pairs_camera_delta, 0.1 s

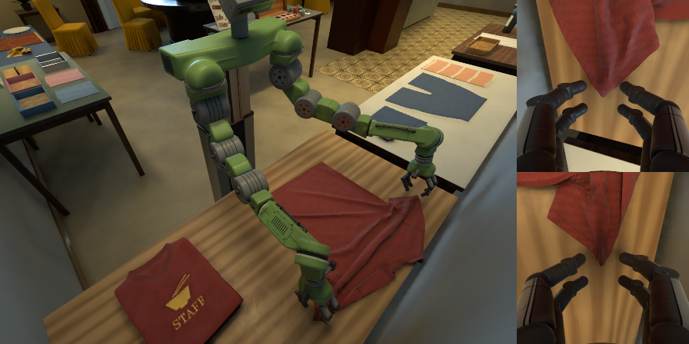R 179 408 752, 19 81 56, 67 32 -67, 44, tips 18 -30 147, 18 30 146, -18 30 146, -18 -30 146. L 682 73 1069, 19 80 56, -67 -31 68, 44, tips 18 30 147, 18 -30 146, -18 -30 147, -18 30 146. Base. Camera 1694, -2 -70 -71

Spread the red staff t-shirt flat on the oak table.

R: position x=-1 y=-22 z=-12 rotation rx=+0.5 ry=-0.1 rz=+0.1 grip=+1 thumb thumb_x=+0 thumb_y=+0 thumb_z=+0 index index_x=+0 index_y=+1 index_z=+0 middle middle_x=+0 middle_y=+1 middle_z=+0 ring ring_x=+0 ring_y=-1 ring_z=+0 | L: position x=-8 y=-17 z=-14 rotation rx=+0.3 ry=-0.3 rz=+0.3 grip=+2 thumb thumb_x=+0 thumb_y=+1 thumb_z=+0 index index_x=+0 index_y=-1 index_z=+0 middle middle_x=+0 middle_y=-1 middle_z=+0 ring ring_x=+0 ring_y=+1 ring_z=+0 | base forward=+0 left=+0 turn_left=+0.0
